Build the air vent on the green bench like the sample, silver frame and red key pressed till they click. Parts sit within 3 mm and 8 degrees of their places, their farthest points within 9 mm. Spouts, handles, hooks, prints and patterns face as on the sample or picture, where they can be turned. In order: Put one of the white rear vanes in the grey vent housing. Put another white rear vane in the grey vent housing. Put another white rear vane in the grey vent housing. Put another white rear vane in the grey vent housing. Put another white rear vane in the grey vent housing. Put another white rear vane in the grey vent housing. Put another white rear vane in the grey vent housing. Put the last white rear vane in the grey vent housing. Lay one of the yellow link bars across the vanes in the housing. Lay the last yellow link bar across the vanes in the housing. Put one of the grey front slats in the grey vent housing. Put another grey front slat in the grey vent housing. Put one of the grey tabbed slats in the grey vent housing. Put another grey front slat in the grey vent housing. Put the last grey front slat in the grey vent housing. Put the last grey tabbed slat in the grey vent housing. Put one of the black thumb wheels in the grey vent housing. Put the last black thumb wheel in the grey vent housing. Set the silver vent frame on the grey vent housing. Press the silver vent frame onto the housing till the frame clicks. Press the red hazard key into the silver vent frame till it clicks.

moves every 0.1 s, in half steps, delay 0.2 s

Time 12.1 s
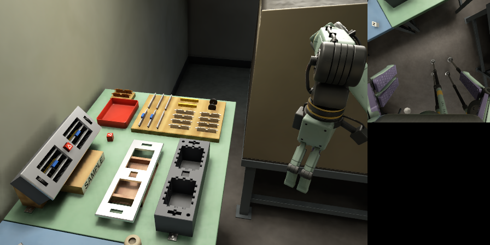C537 R563622370500600500557500582120e597587449

hold
B504499503
B513497513
B526493525
B538490538
B549488548
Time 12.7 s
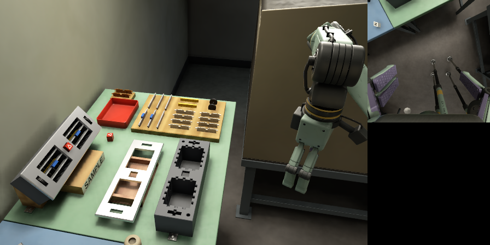C537 R560622369500600500554500584120e591587450

B558487556
B561487559
B563486561
B561486560
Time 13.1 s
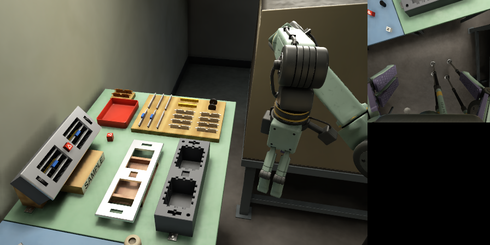C537 R542622367500600500540500591120e560587451

B557487556
B550489549
B541491540
B529493529
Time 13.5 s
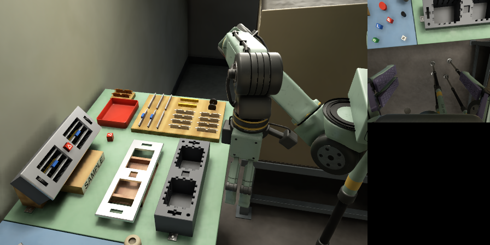C537 R524622360500600500525500597120e528587446

B517496517
hold
hold
hold
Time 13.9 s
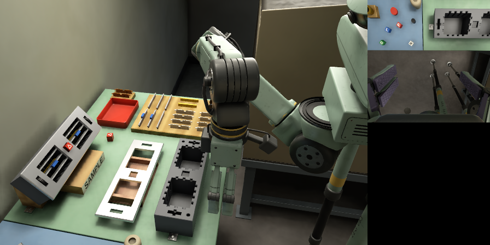C537 R518622357500600500519500598120e517587443

hold
hold
hold
E499501
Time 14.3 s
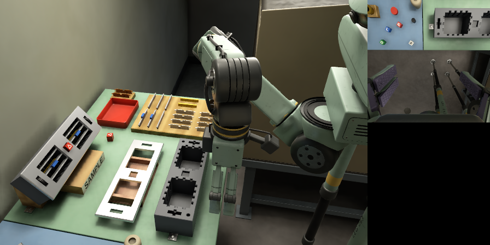C537 R519622357500600500519500598120e518587444

E484510
E458525
E432541
E420548
E432541
hold
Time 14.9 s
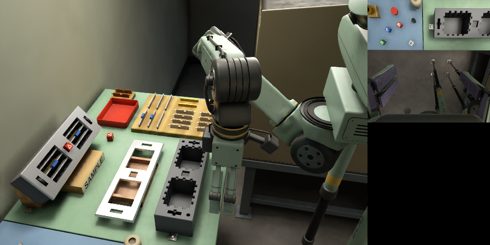C537 R519622357500600500519500598120e518587444

hold
hold
hold
hold
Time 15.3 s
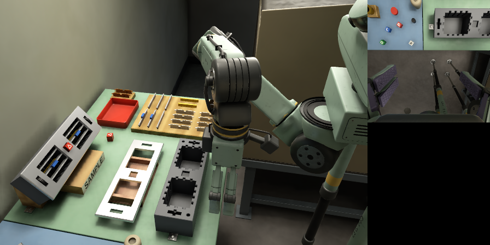C537 R519622357500600500519500598120e518587444

hold
hold
R502500513
R504500527
R508500552
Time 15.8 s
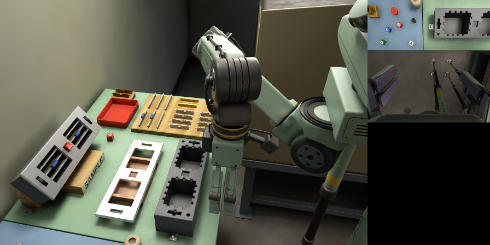C537 R519622358500600500519500598120e518588444

R512502574
R515502590
R517502603
R517502607e567536587
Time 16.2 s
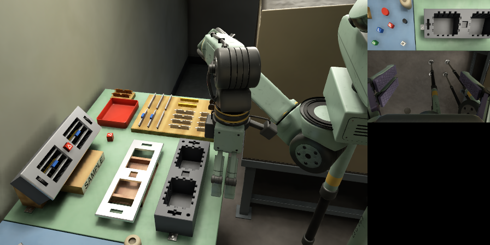C537 R521622372500600500519501598120e523594457

R517502607e602514590
R518502609e632500587
R520502608e647498577
R518502605e647500559
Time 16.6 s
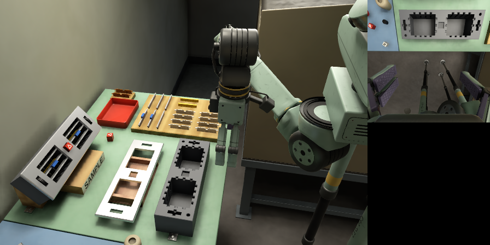C537 R525623395500600499519501598120e543599476

R517502607e652502546
R517502607e648502530
R517502607e646502516
R518500605e634500501
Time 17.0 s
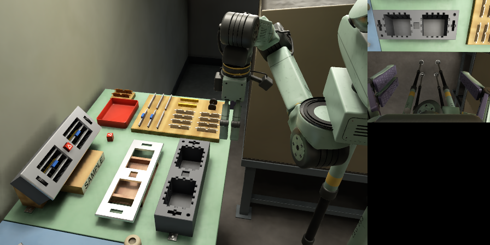C537 R529623420500600499519501598120e574600486

R516500606e628496489
R515502599e613492480
R514502587e591488476
R508500563e559488480
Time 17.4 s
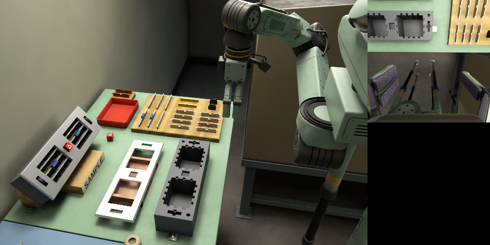C537 R532624439500600499519501598120e601600484

R505500538e533492486
R502500517e514496493
Re504498498
R498500501
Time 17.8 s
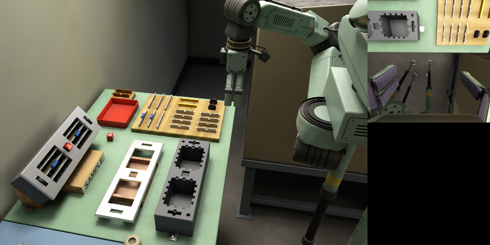C537 R534624448500600500519500598120e610599481

hold
R498502501500500500460
R495506504500500500460
R490514512500500500460
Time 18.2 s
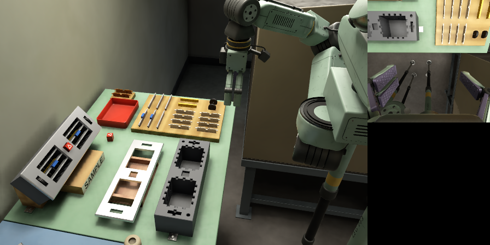C537 R533624449500600500519500598118e609599481

R479528521500500500460
R468540531500500500460e489514510
R464550535500500500460e500498500
R465552537500500500460e501494497
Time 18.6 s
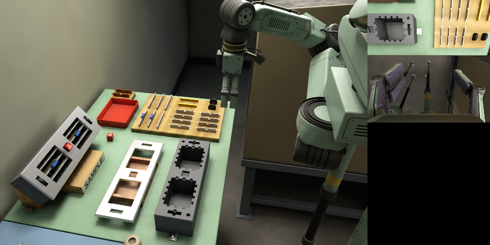C537 R529629453500600500519500598091e608601483

R468552536501500502460e494508505
R468554534501500502460e488522512
R469558533501500502460e485528514
R470558530501500502460e485530514
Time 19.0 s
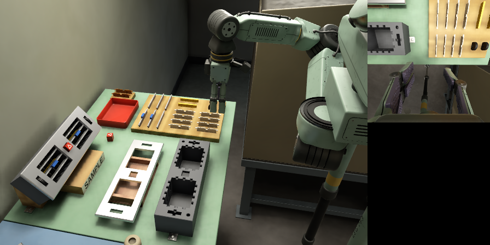C537 R522641460500600500519500598054e606603484

R473562527e487532515
R477566522e488530512
R484566517e495532512
R490562512e495530509
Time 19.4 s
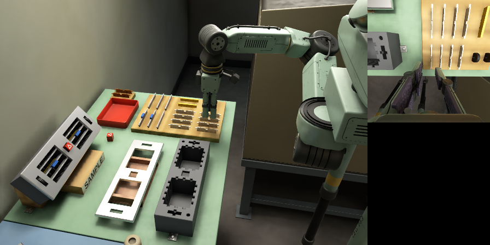C537 R516655467500600500519500598015e603609487

R495544504e503520505
R498530501
R500514500
hold
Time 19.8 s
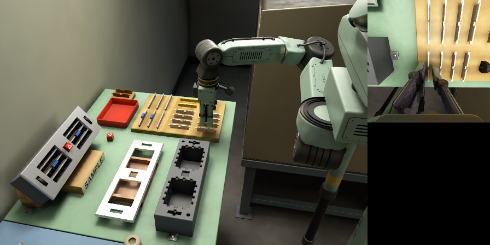C537 R515664468500600500519500598014e603614489

hold
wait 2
R500508500
R501518497
R501522497
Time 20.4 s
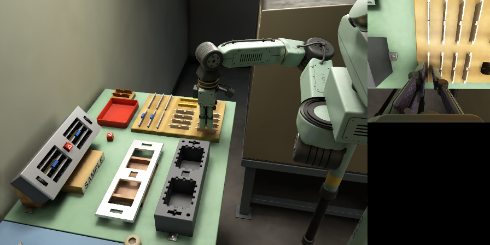C537 R515664468500600500519500598014e603614489

R500518500
R500512500
R500506500
hold
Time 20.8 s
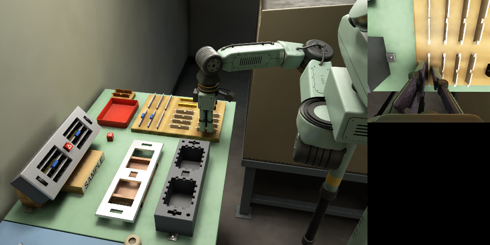C537 R515669467500600500519500598014e603616489

hold
R500500500500500500486
hold
hold
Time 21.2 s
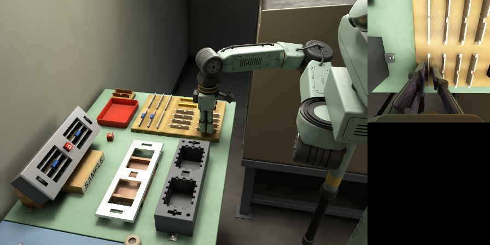C537 R515669467500600500519500598013e603617489

hold
hold
hold
R500498500
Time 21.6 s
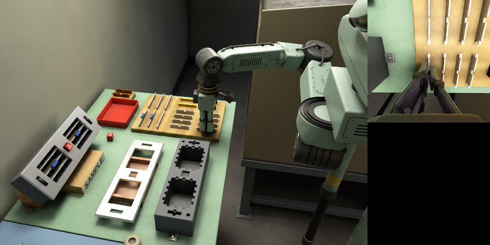C537 R515669467500600500519500598002e603617489

R500486500
R499470498
R497446488e490468494
R494428474e482454491
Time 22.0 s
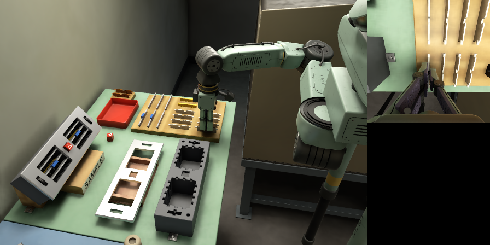C537 R515666467499600500519500598002e603615489

R486430444e468452493
R478450415498500501500e454458496
R474476397497500504500e445466496
R471490387495500504500e437470495
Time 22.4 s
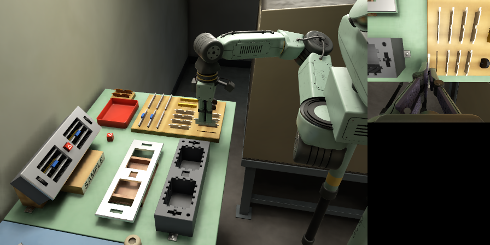C537 R512652453499600500519500598002e597606488

R471498387495500504500e432472493
R469500386495500504500e417490498
R469502386496500506500e403506498
R469502386496500506500e391514496
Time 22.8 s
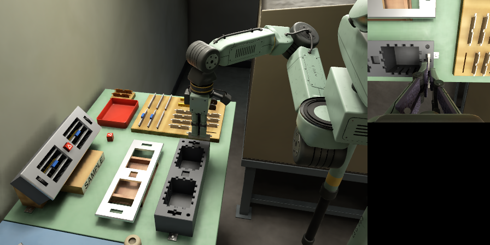C537 R506651430496600498519503598002e582600486

R471500385495500504500e388510486
R471500387495500504500e391498473
R472502389496500506500e390506467
R471500390e388506457
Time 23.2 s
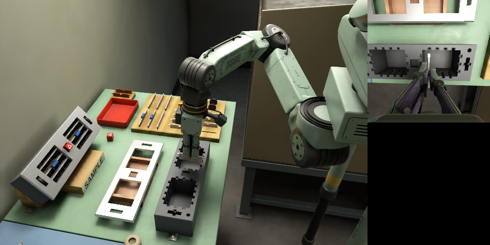C537 R500651409493600497519505598002e558601483

R471502396497500504500e387518451
R474504406e404510449
R483510433
R490512461
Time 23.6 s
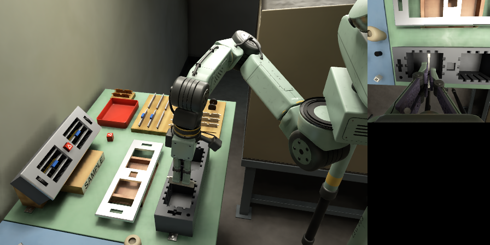C537 R494652387491599496519506598002e535603472

R497508484
hold
R500500500498500501500
hold
